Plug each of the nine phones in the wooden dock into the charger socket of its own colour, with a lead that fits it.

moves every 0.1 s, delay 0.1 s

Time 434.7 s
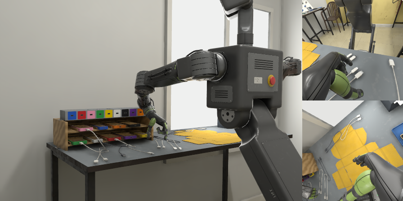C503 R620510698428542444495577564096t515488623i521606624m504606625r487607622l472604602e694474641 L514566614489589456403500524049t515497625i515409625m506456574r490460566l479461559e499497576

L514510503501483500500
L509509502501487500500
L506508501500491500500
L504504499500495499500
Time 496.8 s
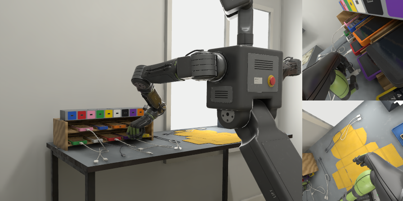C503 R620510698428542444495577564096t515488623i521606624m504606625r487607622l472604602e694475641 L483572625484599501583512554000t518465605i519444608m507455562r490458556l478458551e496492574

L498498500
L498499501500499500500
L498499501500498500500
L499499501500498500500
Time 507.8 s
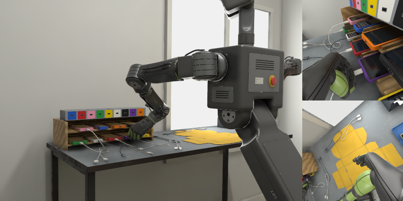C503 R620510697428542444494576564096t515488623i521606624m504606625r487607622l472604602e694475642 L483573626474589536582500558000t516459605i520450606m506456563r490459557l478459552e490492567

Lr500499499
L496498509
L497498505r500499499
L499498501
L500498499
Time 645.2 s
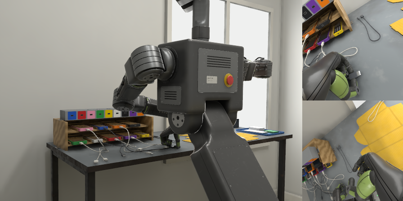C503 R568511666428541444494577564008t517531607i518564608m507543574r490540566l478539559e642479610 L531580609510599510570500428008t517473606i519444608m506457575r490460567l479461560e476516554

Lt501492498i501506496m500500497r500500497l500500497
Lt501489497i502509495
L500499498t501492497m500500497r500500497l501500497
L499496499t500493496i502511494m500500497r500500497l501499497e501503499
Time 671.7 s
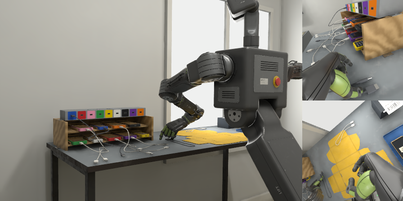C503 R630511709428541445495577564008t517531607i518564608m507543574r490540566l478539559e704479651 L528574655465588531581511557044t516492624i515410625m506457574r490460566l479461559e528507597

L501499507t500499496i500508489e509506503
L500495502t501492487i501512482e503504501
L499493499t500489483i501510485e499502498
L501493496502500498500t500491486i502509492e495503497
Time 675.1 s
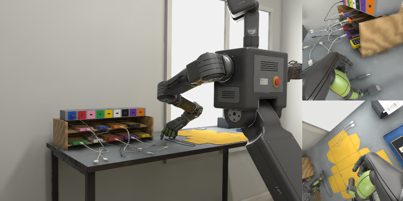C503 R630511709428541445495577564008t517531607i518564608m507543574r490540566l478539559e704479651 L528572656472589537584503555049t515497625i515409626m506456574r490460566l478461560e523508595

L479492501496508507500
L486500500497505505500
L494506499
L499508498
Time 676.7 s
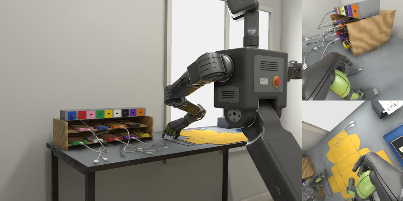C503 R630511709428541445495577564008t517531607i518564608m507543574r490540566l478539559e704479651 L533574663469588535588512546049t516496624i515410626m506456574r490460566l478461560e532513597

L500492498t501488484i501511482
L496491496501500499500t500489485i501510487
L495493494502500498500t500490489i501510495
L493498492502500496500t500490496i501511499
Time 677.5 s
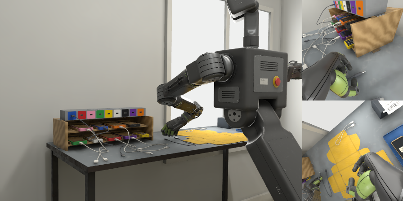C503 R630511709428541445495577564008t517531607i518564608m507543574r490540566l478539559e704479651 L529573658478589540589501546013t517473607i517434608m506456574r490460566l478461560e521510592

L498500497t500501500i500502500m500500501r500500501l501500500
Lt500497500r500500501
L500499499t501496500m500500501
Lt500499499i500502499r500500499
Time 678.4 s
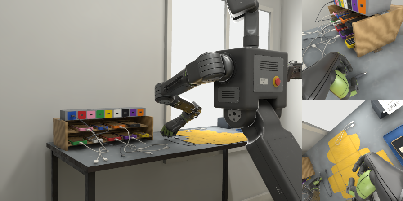C503 R630511709428541445495577564008t517531607i518564608m507543574r490540566l478539559e704479651 L529573658479589540589500546008t517470605i518438607m507456573r490460565l479461559e521510592

L499500500
L496505505500498500500
L494510509500497500500e512501507
L495512507
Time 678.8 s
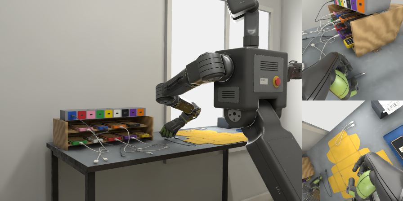C503 R630511709428541445495577564008t517531607i518564608m507543574r490540566l478539559e704479651 L528575660478589540588500548009t518470606i518435607m507456574r490460566l479461559e522510593

L498511503
L499509500
L500507499e505508499
L499505498e503508498
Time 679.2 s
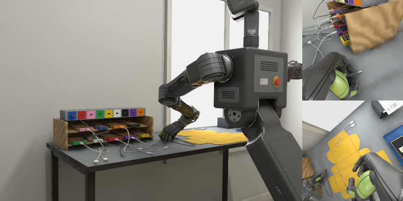C503 R630511709428541445495577564008t517531607i518564608m507543574r490540566l478539559e704479651 L527580662477589540587500549009t518470605i518435607m507456574r490460566l479461560e525512594

hold
Lt499501502i500500501
hold
Lt499502502
L499503499t499502502
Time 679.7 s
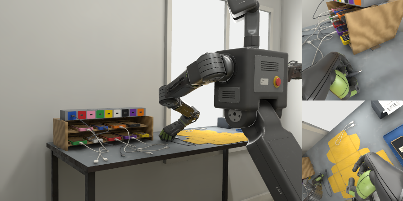C503 R630511709428541445495577564008t517531607i518564608m507543574r490540566l478539559e704479651 L527580662478589540587500549009t518470605i518436607m507456574r490460566l479461560e525513594

L499501499t499496502i500504501
Lt499496501
Li501505500
Lt500497500i501505500
Li501505500
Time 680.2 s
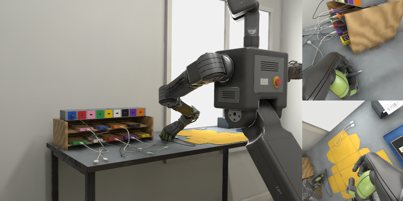C503 R630511709428541445495577564008t517531607i518564608m507543574r490540566l478539559e704479652 L527579662478589540587500549005t518468606i518439608m507456574r490460566l479461560e525513594

Lt500498500i500505500
Lt499503500i500505500
Li500505500
Lt500499500i501502499
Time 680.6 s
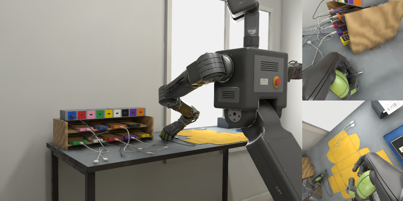C503 R630511709428541445495577564008t517531607i518564608m507543574r490540566l478539559e704479651 L527579662477589540587500549001t518466606i519445608m507456574r490460566l479461560e525513594

Lt500493498i501504497m500500498r500500498l500500498
Lt501489496i502507495m500500497r500500497
Lt500490496i501508495m500500497l501500497
L499500498t500490495i501510494m500500497r500500497
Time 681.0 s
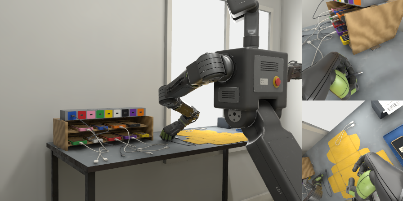C503 R630511709428541445495577564008t517531607i518564608m507543574r490540566l478539559e704479651 L527580662478589540587500549000t518465605i520446607m507456572r490460564l479461558e525513594

L499497498t500490496m500500497r500500497l501499497
L499493497m500500497r500500497
L500488498t501492496i501509495m500500497r500500497l500500498
L500486499t500495498i499506497m500500497r500500497l500500498
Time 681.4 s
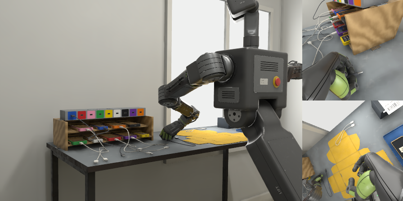C503 R630511709428541445495577564008t517531607i518564608m507543574r490540566l478539559e704479651 L527578661478589539587500549000t518465606i521447608m507456568r490460560l479460555e524512594

L500485499t501496498i499505497m500500497l500500498e497488502
L499484498m500500497r500499498l500499498e497484504
L499489499e499488504
L500496499m500499498l500499499
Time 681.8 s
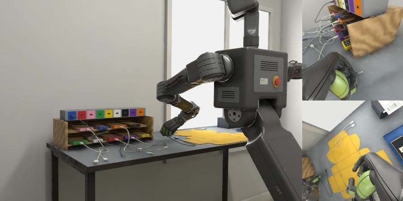C503 R630511709428541445495577564008t517531607i518564608m507543574r490540566l478539559e704479651 L527572661478589540587500549000t518465606i519447608m507456565r490460558l479460552e522507594

Lr499499499l500499499
hold
L500497498t501494498r499499499
L501489496499499499500t501492496i501508495r500498499
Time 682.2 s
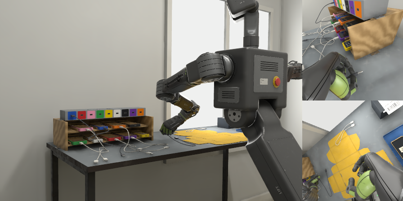C503 R630511709428541445495577564008t517531607i518564608m507543574r490540566l478539559e704479651 L527572662478589540587500549000t518465606i519447608m507455563r490459557l478458551e522506595

L503479492498498498500t501491496
L505475488497497498500i502509495
L508477482496497498500t501491496e495480502
L512486471496496498500t501489494i502511493e494475502
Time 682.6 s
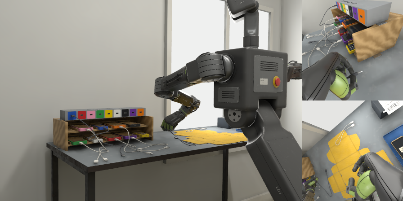C503 R630511709428541445495577564008t517531607i518564608m507543574r490540566l478539559e704479651 L528564659479591536586500551000t518464606i519447608m507455563r490457556l478458551e520502594

L512496459495496497500t501490495i502510494e491475499
L496504454494495497500t501488493i502512492e484479492
L477507454493494496500t502486492i502514490e474486482
L464510458493495496500t502484491i503515489e469491475
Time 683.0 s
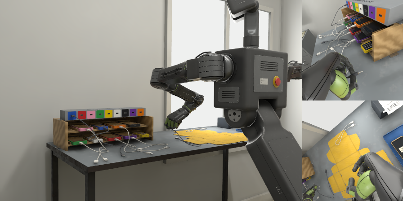C503 R631511709428541445495577564008t517531607i518564608m507543574r490540566l478539559e704479651 L531562643480594529583501556000t518464606i520447608m507455563r490457556l478458551e515492593

L459510465494495496500t502482490i503517488e473489476
L463510483496496497500t502480488i504518486e484492484
Re499500501 L469510500497498498500e494499494
L477509510t502485491i503515489m500499499
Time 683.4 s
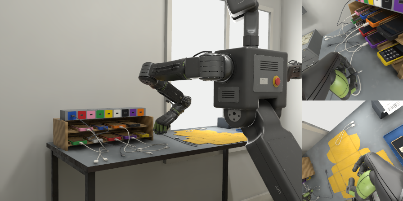C503 R630511709428541445495577564008t517531607i518564608m507543574r490540566l478539559e704478651 L515566629484597520579501562000t518464606i519447608m507455563r490457556l478458551e503487583

L484507514t501489494i502511493r500499499l500499499
L488504514t501492495i502509494
L491504511
L495502506
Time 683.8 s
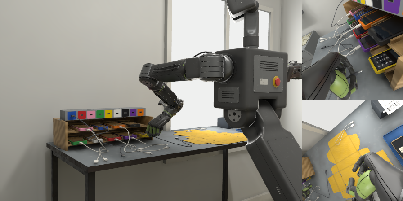C503 R630511709428541445495577564008t517531607i518564608m507543574r490540566l478539559e704479651 L507570634484597518578501562000t518464606i519447608m507454562r490456555l478458550e504489584

hold
hold
hold
hold
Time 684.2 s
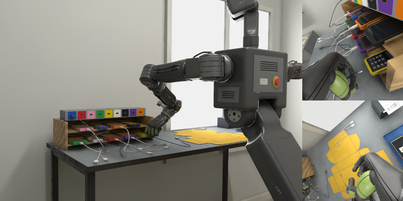C503 R630511709428541445495577564008t517531607i518564608m507543574r490540566l478539559e704479651 L506571636484597518578501562000t518464606i519447608m507454562r490456555l478457550e505490584

hold
L496499501500502501500
L493499503501503501500
L493500503501503500500
L493500502501503500500
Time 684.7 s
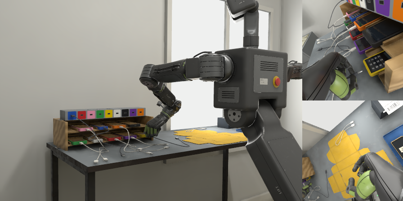C503 R630511709428541445495577564008t517531607i518564608m507543574r490540566l478539559e704479651 L504571638484597519580501560000t518464606i519447608m507454562r490456555l478457550e504490584

hold
hold
L500499499
hold
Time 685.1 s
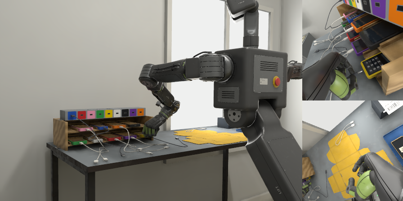C503 R630511709428541445495577564008t517531607i518564608m507543574r490540566l478539559e704479651 L503571638484597520581501558000t518464606i519447608m507454562r490456555l478457550e504489584

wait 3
L500500499
L499500500
L498500501
L498500501
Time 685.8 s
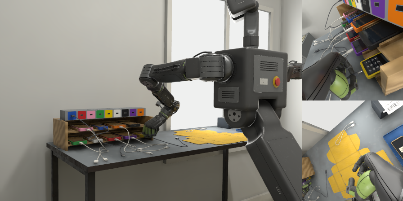C503 R630511709428541445495577564008t517531607i518564608m507543574r490540566l478539559e704479651 L502572639484597520581501558000t518464606i519447608m507454562r490456555l478457550e504490584

L498499501
L498499501
L499499501
L499499501
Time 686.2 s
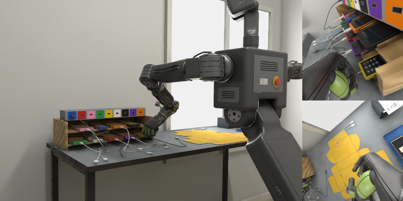C503 R630511709428541445495577564008t517531607i518564608m507543574r490540566l478539559e704479651 L502572640484597520581501558000t518464606i519447608m507454562r490456555l478457550e504490584

hold
Lt501490495i502510493m500501501r500501501l500501501
Lt502488494i503512492
Lt502486493i503513491
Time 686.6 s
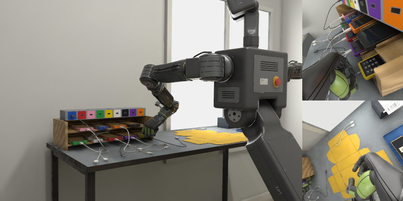C503 R630511709428541445495577564008t517531607i518564608m507543574r490540566l478539559e704479651 L502572640484597520581501558000t518464606i519447608m507455562r490457556l478458550e505490585

Lt502484491i503515489
L499499499t502485492i503514490
L498499501500499500500t503483490i504516488l501500500
L497499503500497500500t503481489i504517487
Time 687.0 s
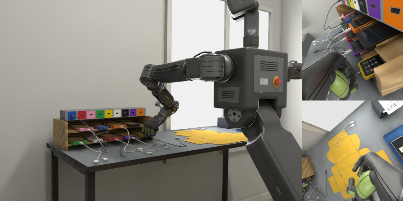C503 R630511709428541445495577564008t517531607i518564608m507543574r490540566l478539559e704479651 L502572640484597520581501558000t518464606i519447608m507455563r490457556l478458551e505490585

L497499505500492500500t503481488i504518486
L498499505500486500500
L497499506500483500500
L496499507500483501500
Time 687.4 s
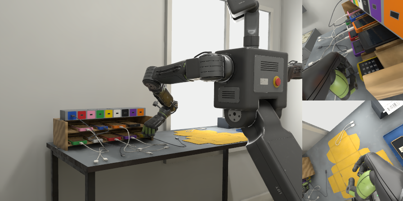C503 R630511709428541445495577564008t517531607i518564608m507543574r490540566l478539559e704479651 L501572642481597516569502572000t516464606i519447608m507455563r490457556l478458551e509493588

L496499508501487501500
L495498508501491500500
L495498507501495500500
hold
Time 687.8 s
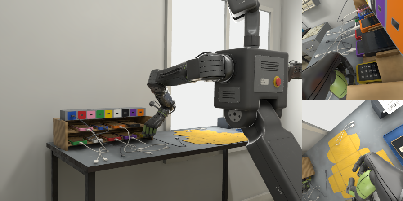C503 R630511709428541445495577564008t517531607i518564608m507543574r490540566l478539559e704479652 L500572643479597513558502581000t513463605i519447608m507455563r490457556l478458551e513495591

hold
L498498501501507500500
L499498498501515500500
L500498496500517500500
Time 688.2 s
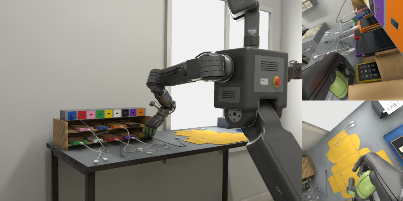C503 R630511709428541445495577564008t517531607i518564608m507543574r490540566l478539559e704479652 L500572643480597515564501577000t514463605i519447608m507455563r490457556l478458551e512495590

L500498496500516500500t504486492i503514491
L500498496500510500500t500495497i501505497
Lt498501500i500499500
Lt499503500i500497500
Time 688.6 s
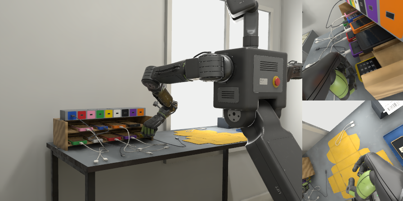C503 R630511709428541445495577564008t517531607i518564608m507543574r490540566l478539559e704479651 L500572642483597519577501564000t515464606i519446608m507455563r490457556l478458551e507491587

Lt499505501i499496499
Lt501509502i499490499m500501505r500501502l500502504
Lt503505500m500502507r500502506l500501503
Lt503501500i499495500m500502507r500501504l501502506
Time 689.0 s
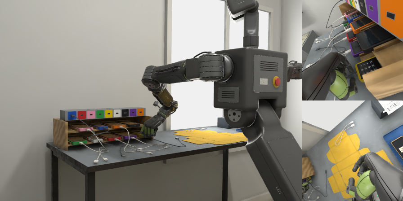C503 R630511709428541445495577564008t517531607i518564608m507543574r490540566l478539559e704479651 L501572642483597519577501564009t514471607i518439608m507456566r490458557l478460553e507491587

Lm500500506l501501504
L501499497500501500500t501498500i500501500r500500502l500500503
L503499494500503500500m499499503l500500502
L506499488500505500500r500500502l500500502
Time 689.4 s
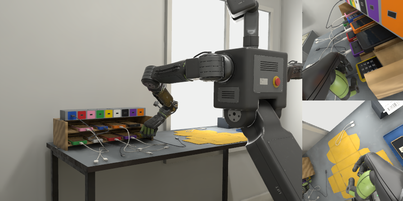C503 R630511709428541445495577564008t517531607i518564608m507543574r490540566l478539559e704479651 L501572641483597519578502562008t517470607i518436608m506457573r490459562l478460558e506491586

L508500485500506500500r500500502
L505500489
Lr500500502
hold
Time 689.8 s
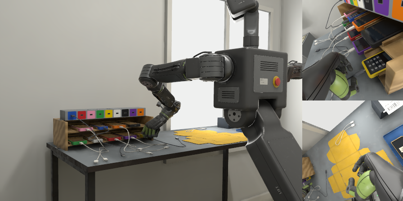C503 R630511709428541445495577564008t517531607i518564608m507543574r490540566l478539559e704479651 L504572637484597520581502558008t517469607i518436608m506457574r490459564l478461559e504490584

Lr500501501
Lr500501501
hold
L501500499503500501500
L502501499508501504500
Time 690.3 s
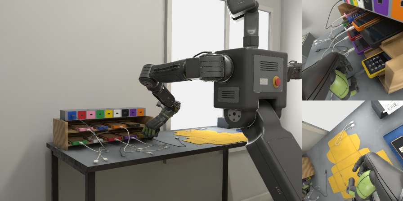C503 R630511709428541445495577564008t517531607i518564608m507543574r490540566l478539559e704479651 L504572637484597520581502558008t517469607i518436608m506457574r490460566l478461559e504490584

L502501499512501507500
L502502500513500507500
L502502500509500505500
L501500499504500503500
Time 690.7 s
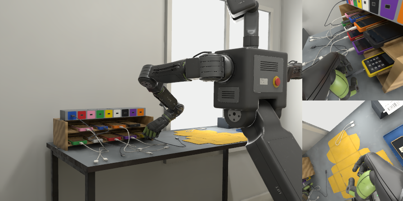C503 R630511709428541445495577564008t517531607i518564608m507543574r490540566l478539559e704479651 L504573638476591534582500558008t517469607i518436608m506457574r490460566l478461559e503491583

hold
hold
Lt500495500i500505500
hold
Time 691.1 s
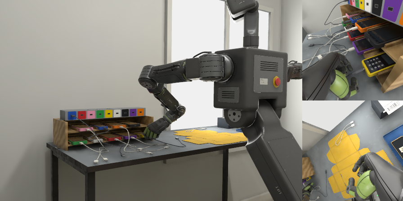C503 R630511709428541445495577564008t517531607i518564608m507543574r490540566l478539559e704479651 L504573638474589537582500558007t517469607i518437608m506457574r490460566l478461559e503491583

Li500505500
Li501505500
Lt500499500i501505500
Lt500504500i501505500
